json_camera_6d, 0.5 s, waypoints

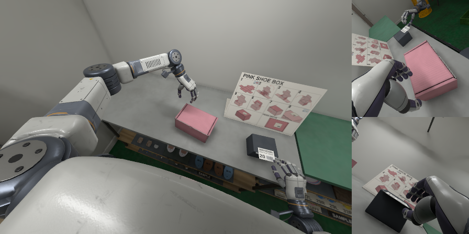R 481 233 565, 5 -45 89, 3 -89 -45, 24, tips 15 28 124, 21 66 125, 4 67 125, -13 67 121, -27 69 109. L 59 -110 685, -5 63 78, -88 -40 27, 60, tips 15 -10 124, 21 -84 125, 4 -84 125, -12 -85 121, -27 -87 109. Base. Head 21 56. Camera 1534, 0 -56 -83
{"right": {"position": [0.481, 0.233, 0.565], "rotation": [-0.998, -0.053, 0.035, 0.032, -0.893, -0.448], "gripper": 0.024, "thumb": [0.015, 0.028, 0.124], "index": [0.021, 0.066, 0.125], "middle": [0.004, 0.067, 0.125], "ring": [-0.013, 0.067, 0.121], "little": [-0.027, 0.069, 0.109]}, "left": {"position": [0.059, -0.110, 0.685], "rotation": [-0.479, 0.668, -0.569, -0.876, -0.398, 0.272], "gripper": 0.060, "thumb": [0.015, -0.010, 0.124], "index": [0.021, -0.084, 0.125], "middle": [0.004, -0.084, 0.125], "ring": [-0.012, -0.085, 0.121], "little": [-0.027, -0.087, 0.109]}, "base": [0.000, 0.000, 0.000], "head": [0.359, 0.971]}

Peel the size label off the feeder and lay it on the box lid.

{"right": {"position": [0.484, 0.215, 0.582], "rotation": [-0.998, -0.053, 0.034, 0.031, -0.885, -0.464], "gripper": 0.024, "thumb": [0.015, 0.027, 0.124], "index": [0.021, 0.067, 0.125], "middle": [0.003, 0.066, 0.125], "ring": [-0.013, 0.067, 0.121], "little": [-0.027, 0.069, 0.109]}, "left": {"position": [0.058, -0.110, 0.685], "rotation": [-0.479, 0.668, -0.570, -0.877, -0.397, 0.272], "gripper": 0.060, "thumb": [0.015, -0.010, 0.124], "index": [0.021, -0.084, 0.125], "middle": [0.004, -0.085, 0.125], "ring": [-0.012, -0.084, 0.121], "little": [-0.027, -0.087, 0.110]}, "base": [0.000, 0.000, 0.000], "head": [0.359, 0.971]}
